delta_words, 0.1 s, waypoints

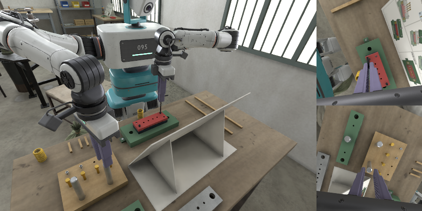R -137 391 285, 0 100 0, -73 0 69, 25. L 28 391 613, 0 100 0, 35 0 -94, 4. Base. Camera 539, 2 58 82, 100 -4 0

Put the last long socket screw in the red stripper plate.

R right 0 tipaway 0 L down 1 cw 29 close 4 B500500500
